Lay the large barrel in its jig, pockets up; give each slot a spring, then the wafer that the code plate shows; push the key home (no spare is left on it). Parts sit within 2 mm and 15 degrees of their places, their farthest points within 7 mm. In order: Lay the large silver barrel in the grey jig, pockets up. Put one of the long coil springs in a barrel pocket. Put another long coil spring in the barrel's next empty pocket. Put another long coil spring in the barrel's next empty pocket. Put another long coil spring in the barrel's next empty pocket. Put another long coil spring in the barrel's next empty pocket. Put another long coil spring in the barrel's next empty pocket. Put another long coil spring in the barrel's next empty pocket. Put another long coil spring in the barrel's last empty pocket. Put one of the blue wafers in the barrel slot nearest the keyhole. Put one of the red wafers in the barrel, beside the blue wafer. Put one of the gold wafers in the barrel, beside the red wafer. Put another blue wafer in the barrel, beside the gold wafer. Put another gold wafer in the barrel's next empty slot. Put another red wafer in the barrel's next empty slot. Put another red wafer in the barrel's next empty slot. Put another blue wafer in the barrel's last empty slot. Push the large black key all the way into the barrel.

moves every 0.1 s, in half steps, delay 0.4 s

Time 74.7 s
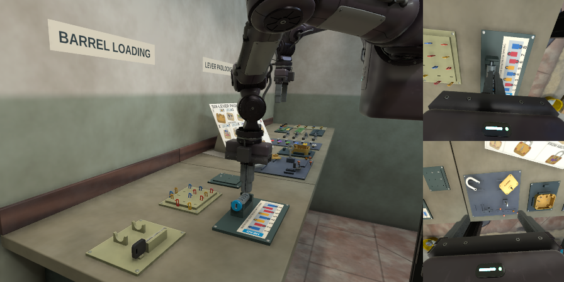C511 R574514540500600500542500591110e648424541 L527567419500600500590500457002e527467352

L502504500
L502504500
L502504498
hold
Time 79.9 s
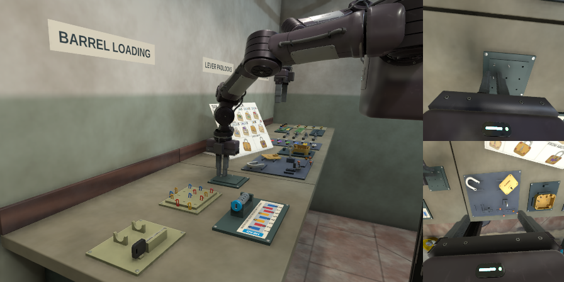C511 R574514540500600500542500591110e648424541 L513579488500600500590500457013e535480423

L501496496
L501490496
L501484496
L503478487
L508468470e479472470
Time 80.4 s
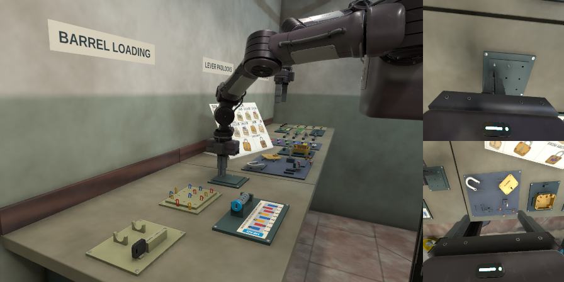C511 R574514540500600500542500591110e648424541 L513579488500600500590500457002e535480423

L511462446
L515466425
L514472415
L516476413
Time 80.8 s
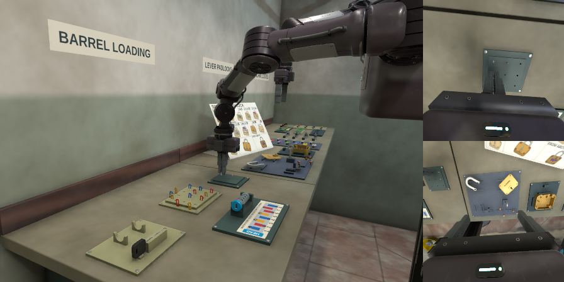C511 R574514540500600500542500591110e648424541 L513575486500600500590500457002e533478421

L518480412
L518484412
L518484410
L518486410e497482421
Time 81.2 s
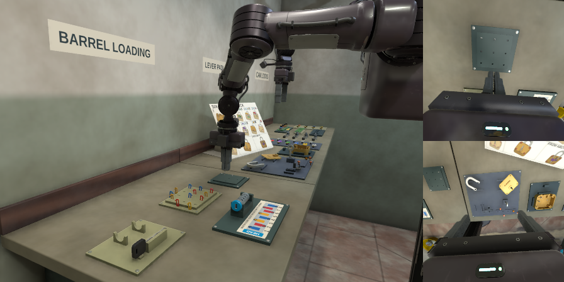C511 R574514540500600500542500591110e648424541 L516568467499600500590501457002e524470399

L518490410
L516492411
L516496411
L516500415
